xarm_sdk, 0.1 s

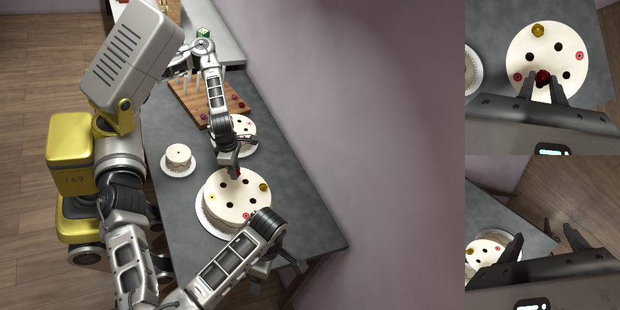R 360 -404 269, 12 -8 -99, -57 -82 0, 80. L 404 -24 177, 30 -16 -94, -48 -88 0, 29. Base. Camera 105 -681 1062, 26 62 -74, 96 -23 14
right.set_servo_cartesian([360.0, -403.8, 268.8, -179.8, -8.0, -35.1])
right.set_gripper_position(618)
left.set_servo_cartesian([403.6, -24.1, 177.0, -179.7, -19.9, -28.5])
left.set_gripper_position(225)
base.move(0.0, 0.0, 0.0)

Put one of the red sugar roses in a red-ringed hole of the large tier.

right.set_servo_cartesian([359.9, -403.5, 268.9, -179.8, -8.0, -35.1])
left.set_servo_cartesian([408.5, -78.5, 172.7, -179.9, -20.1, -32.2])
left.set_gripper_position(210)
base.move(-0.3, 0.0, 0.0)
